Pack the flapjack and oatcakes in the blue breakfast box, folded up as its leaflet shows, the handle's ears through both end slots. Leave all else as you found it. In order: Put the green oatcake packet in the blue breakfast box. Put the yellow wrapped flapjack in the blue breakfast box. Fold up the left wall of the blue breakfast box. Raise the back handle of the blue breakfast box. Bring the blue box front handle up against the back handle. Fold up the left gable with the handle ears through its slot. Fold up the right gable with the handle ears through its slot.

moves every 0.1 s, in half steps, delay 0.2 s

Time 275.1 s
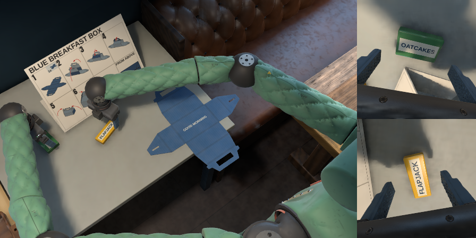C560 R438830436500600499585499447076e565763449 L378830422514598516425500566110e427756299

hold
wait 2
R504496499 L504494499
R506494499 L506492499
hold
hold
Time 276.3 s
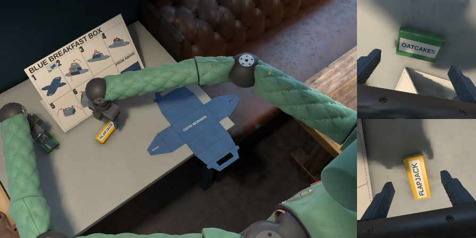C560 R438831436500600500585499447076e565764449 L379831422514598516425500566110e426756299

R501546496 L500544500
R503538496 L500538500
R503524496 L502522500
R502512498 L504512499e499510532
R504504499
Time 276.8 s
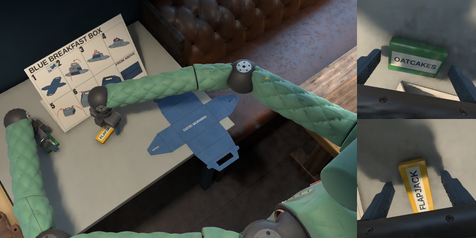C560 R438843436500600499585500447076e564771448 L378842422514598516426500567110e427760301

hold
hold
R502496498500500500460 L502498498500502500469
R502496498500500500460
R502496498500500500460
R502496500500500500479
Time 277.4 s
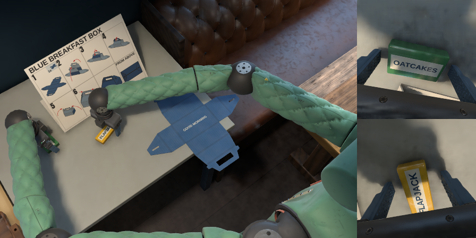C560 R438844435500600500585500447066e564772447 L378843422514598516426500568107e427760302

hold
hold
R504496499
hold
hold
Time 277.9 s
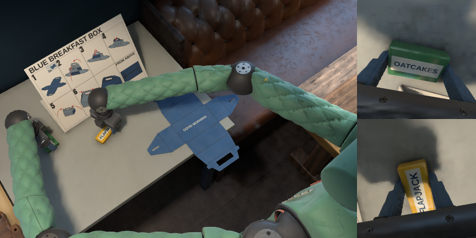C560 R438844436500600499585500447040e564772447 L378843422514598516426500568083e427760302

hold
hold
R502496498
R503496496 L502494498
hold
R502496498
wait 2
R504484499e485494481 L502478498
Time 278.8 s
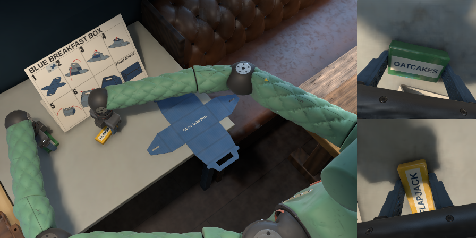C560 R438844435500600499585500447040e564772447 L378843422514598516426500568083e427760302

R504470499e486486484 L504460499
R508452501e488486488 L513436496
R514444500 L528426492
R528448502500502500500 L557444487498502500500
R543458507500506500500 L586474481498504500500
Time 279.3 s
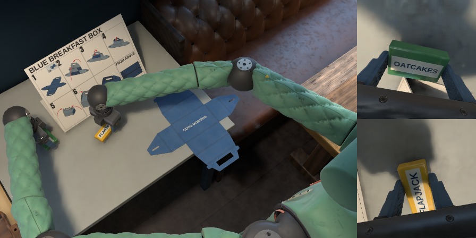C560 R438838435500600500585500447040e565768448 L379834422514598516426499568083e427758300

R559474509500508500500 L600490479500504500500
R573484512500508500500e545500546 L606496480500506498500e501498470
R581492513500508500500e555504549 L609496489
R585494513498510500500e553506547 L611496501500504498500
R585496513498510500500e558506546 L611498514500506498500
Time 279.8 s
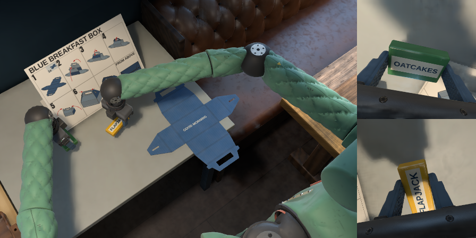C560 R452830438499600501582501442040e576763460 L403829417514598515429499570083e427755288

R583498513500510498500e553506539 L609498517498506498500
R585498513500510498500e555510537 L608498519498506500500
R583496511498510500500e555508535 L608494519500504500500
R587498512498510500500e559504536 L613498518500504500500e499510532
R585498513500510500500e561508534 L609498517500506498500e496514538
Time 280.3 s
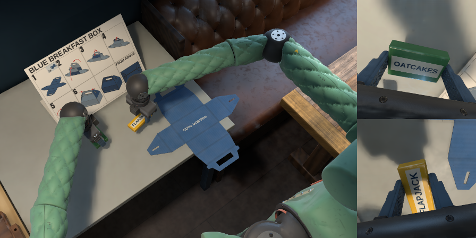C560 R474830441499600500576501435040e594762475 L431829421515598514432500573083e427754288

R587496514500510498500e564506532 L610498519500506498500
R583494513500510498500 L606494521500504500500
R585496513500510500500 L611496517500504500500
R583496511498510500500 L607494517500506500500e499504557
R583496511498510500500 L606496519500506498500e501500561
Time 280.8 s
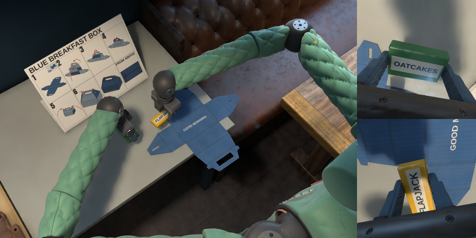C560 R496830445500600501570501428040e614762485 L460829426515598513435500576083e427754296

R585496513500510498500 L610496519e502500567
R587498514500510498500 L610498519500504500500e505504574
R583496513500510500500 L608494519500506500500e506502576
R579500512500508500500 L610496519500506500500e509504582
R569502511500508500500 L607496517500504500500e511500583
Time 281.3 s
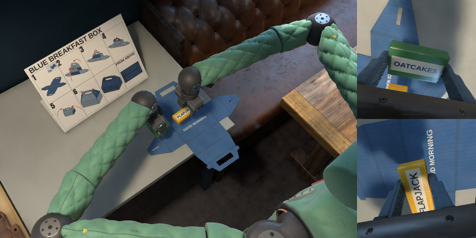C560 R518830448500600500563500422040e634761492 L488829432516598512438500579083e427754310

R558510507 L593506515500504500500
R544514505500504500500 L575514512500504498500
R522520501 L542524505
R508514499 L516520502
R502506498 L502510498
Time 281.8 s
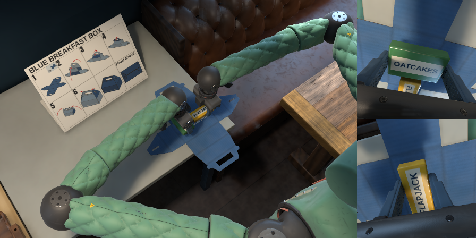C560 R533833451499600500559501419040e650762495 L512832436517598511442501581083e429754328

hold
hold
hold
hold
hold
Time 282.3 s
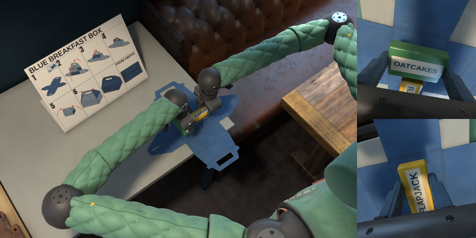C560 R533835451500600501558501419040e651763495 L513834436517598512442501581083e430756330

R500498498 L500498500
R498498498 L500500500
R500498500
hold
hold
hold
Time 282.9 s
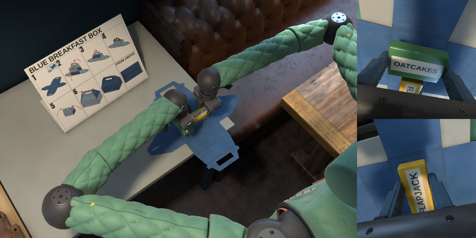C560 R533835451500600501558501419040e650763495 L512835436517598512442501581083e430756329

R502504498 L502502498
R503512496500502500500 L502512498
R505526495 L505524497502502502500
R505532497 L505532497
R505528497 L505526497
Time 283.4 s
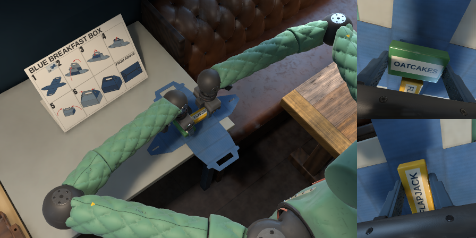C560 R533837451500600500558500418040e650764495 L512837436517598512442501581083e430757330

R505518497498500500519 L502516498500500500520
L502506498
L502500498
R502496500
hold
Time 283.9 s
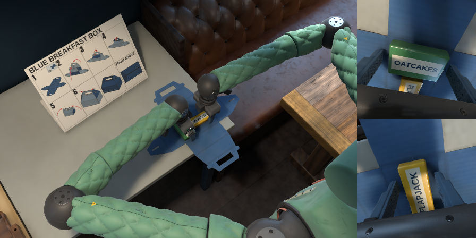C560 R534843450500600499558499418059e650768494 L513842435517598512442500582103e430760330

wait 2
R497460504 L500462498
R488430512502500500492e494488501 L493434493500500500482e498472489
R462438535e470470497 L471444477502500498500e488476460
R439478555500500500491e450478494 L451478462503500496467
R421494566 L438500456503500494500
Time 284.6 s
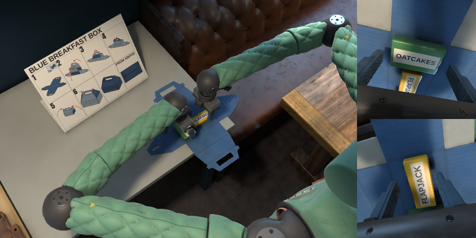C560 R532836452500600500558500418053e650766495 L512836435517598512442500582103e429757328

R420502570500500500494 L441510460503500494500
R422498573 L464518474503500496500
R424498571502502500493 L488524488
R426498571e428508479 L501516496
R427500567502500502496e425508476
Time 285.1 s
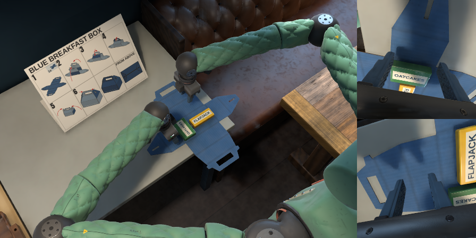C560 R510833471501600500557499418031e633764491 L498837425521597515443500582070e427759309

R434508558e431514475 L502498498
R448518545e441522477
R472520526e458520483 L502496500
R495520507
R502510500
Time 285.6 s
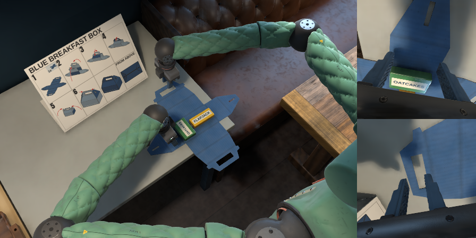C560 R494836485500600500557500418027e620764487 L498838425521597515442500582070e427758309

hold
hold
hold
R502512498 L502510498
R503524496 L503522496
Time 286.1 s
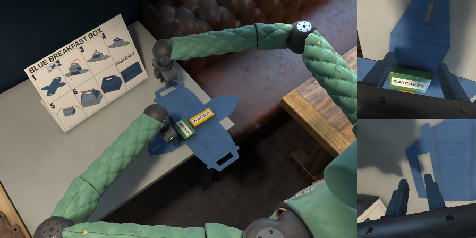C560 R493839486500600500557500418027e619766487 L498838425521597515442500582070e427759309

R503526496498498500500 L503524496
R502520498 L502518498
R502514498 L502514498
R502508498 L502510498e500504510
R502502500 Le500500510
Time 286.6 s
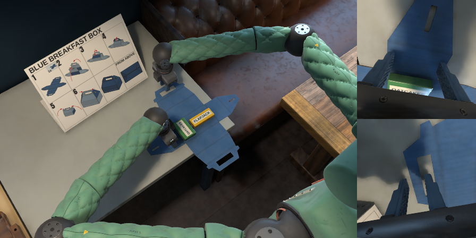C560 R493844486500600500558499418027e618769486 L498843425521597515442500582070e427761309

hold
hold
R504502501500500500487
hold
hold
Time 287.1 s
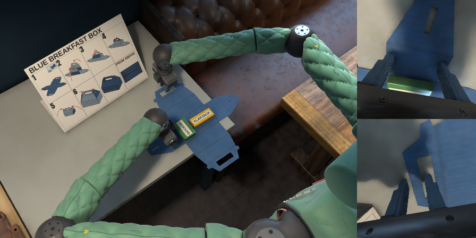C560 R493845486500600500558500419027e618770486 L498844425521597515442500582070e427761309

hold
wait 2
R504484499513500508500 L502506498
R505466497525500518500 L502508498
R505454495531500523500e526468512
R507454493531500523500e526466512
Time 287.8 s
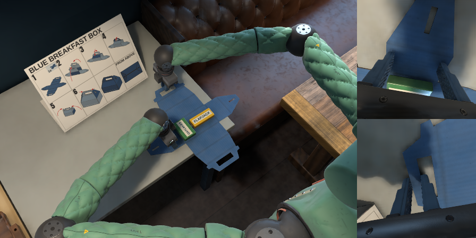C560 R493844486496600506558507419016e619769487 L498844425521597515443500582070e427761309

R507454491531500521500
R510456489531500521500
R510452487529498521500 L502508498500498500500
R512454486529498521500
R515452482529500521500
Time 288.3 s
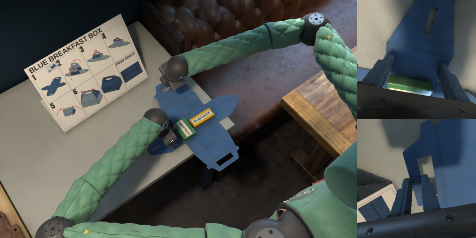C560 R494832484476591535552542426016e628760490 L498844425521597515443500582070e427761309

R518450478529500521500
R518452475531500523500
R520456473531500521500e512490504
R523458471529500521500e506490501 Le501506508
R523462471527498519500
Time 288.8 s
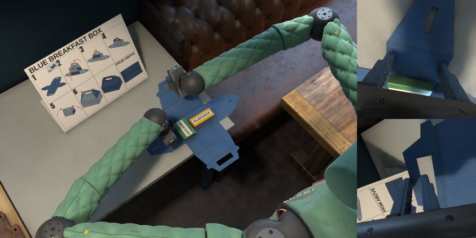C560 R498821479459570558540571443016e634755492 L498844425521597515443500582070e427761309

R518472476520498513500
R513482484513500510514
R507490491
hold
hold
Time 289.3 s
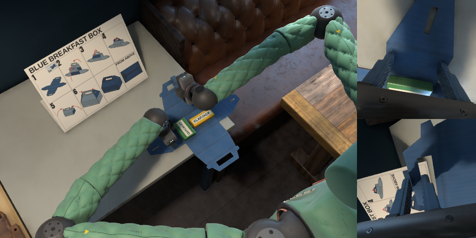C560 R502813473450551570529586458028e636753493 L498844425521597515443500582070e427761309

hold
hold
R504504503493500495540
R505510509484500487540
R508520515469500479540
R511526520458500471540e508494501 Le501506508
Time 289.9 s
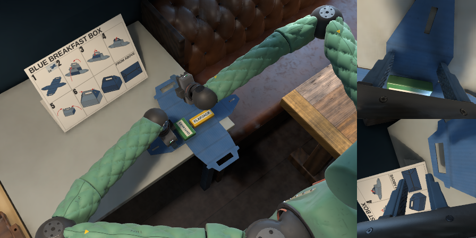C560 R502814474452556568532583455036e636753493 L498844425521597515443500582070e427761309

R513530522451500466540
R513528520447500463523
R513528518447500463500
R513526518449500464500
R513526518449500464500
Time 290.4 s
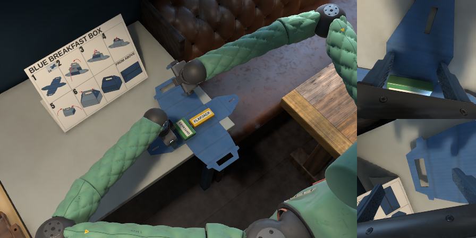C560 R504822479473589538551546428110e639752493 L498844425521597515443500582070e427760309

R513526518449500466500
R512532512456500471500
R511542506464500474500e456544485
R508550499473500480500e454540485
R507554497480500485500
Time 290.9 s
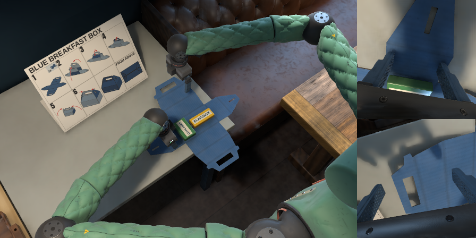C560 R507831484503600496558495419110e632759491 L498844425521597515443500582070e427760309

R509538493489500492500
R510508489 L504508499
R510478487
R508458489
R510442489
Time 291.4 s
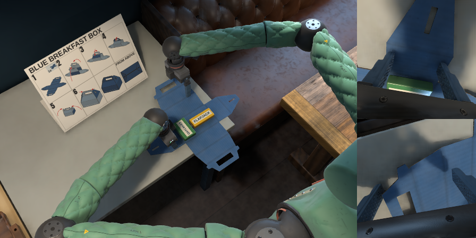C560 R509840482512598483557479420110e627766490 L498844425521597515443500582070e427761309

R513436484
R518434478e504470503
R523432471
R531426458
R539424447
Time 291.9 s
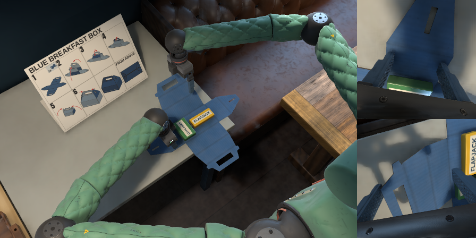C560 R512822477512598484557480420110e632757492 L498844425521597515443500582070e427760309

R546426436e525470506
R552438427e528472504
R557454422e530482505 Le501510506
R560472416e528496504
R562484417e528498504 Le501502508
